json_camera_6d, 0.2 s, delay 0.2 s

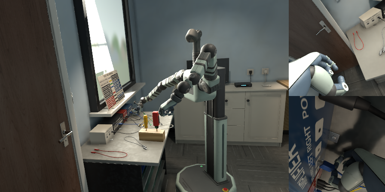R -123 177 2146, -70 19 -69, 19 98 7, 0, tips 13 30 90, 18 44 92, 6 38 53, -8 36 47. L 127 119 1226, 6 91 41, 99 -11 10, 10, tips 15 -24 90, 14 -55 91, 5 -37 62, -8 -34 56. Base. Camera 739, -8 -96 -25
{"right": {"position": [-0.123, 0.177, 2.146], "rotation": [-0.691, 0.083, 0.718, 0.195, 0.978, 0.074], "gripper": 0.000, "thumb": [0.013, 0.030, 0.090], "index": [0.018, 0.044, 0.092], "middle": [0.006, 0.038, 0.053], "ring": [-0.008, 0.036, 0.047]}, "left": {"position": [0.127, 0.119, 1.226], "rotation": [-0.139, -0.403, 0.904, 0.988, -0.111, 0.102], "gripper": 0.010, "thumb": [0.015, -0.024, 0.090], "index": [0.014, -0.055, 0.091], "middle": [0.005, -0.037, 0.062], "ring": [-0.008, -0.034, 0.056]}, "base": [0.000, 0.000, 0.000]}

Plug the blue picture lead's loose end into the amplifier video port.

{"right": {"position": [-0.125, 0.177, 2.146], "rotation": [-0.690, 0.082, 0.719, 0.194, 0.978, 0.074], "gripper": 0.000, "thumb": [0.016, 0.037, 0.087], "index": [0.018, 0.038, 0.088], "middle": [0.006, 0.038, 0.053], "ring": [-0.008, 0.036, 0.048]}, "left": {"position": [0.127, 0.119, 1.226], "rotation": [-0.139, -0.404, 0.904, 0.988, -0.112, 0.102], "gripper": 0.009, "thumb": [0.015, -0.024, 0.090], "index": [0.014, -0.055, 0.091], "middle": [0.005, -0.037, 0.063], "ring": [-0.008, -0.034, 0.056]}, "base": [0.000, 0.000, 0.000]}
